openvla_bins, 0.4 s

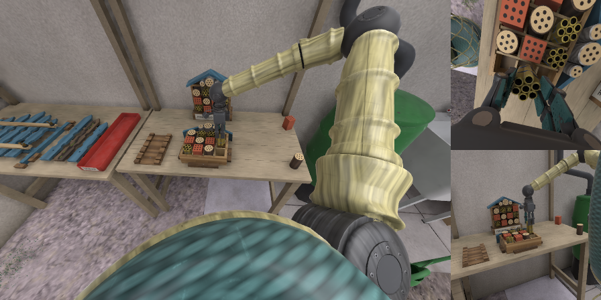R -28 -100 831, 0 65 76, 6 -76 65, 46. Head -26 49. Camera 736, 0 -65 -76

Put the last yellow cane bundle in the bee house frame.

129 139 139 128 129 128 92 128 128
